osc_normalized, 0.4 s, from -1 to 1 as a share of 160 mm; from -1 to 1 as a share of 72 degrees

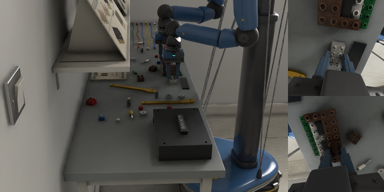R 321 -81 848, 0 0 -100, 100 1 0, 24. L 298 86 813, 0 0 -100, -100 4 0, 31. Base. Camera 531 1786 1505, -5 -91 -42, -100 6 -1

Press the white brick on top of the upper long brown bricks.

[0.000, 0.000, -0.085, 0.000, 0.000, 0.000, 0.72, -0.008, 0.001, -0.005, 0.000, 0.000, 0.000, 0.71, 0.000, 0.000, 0.000]
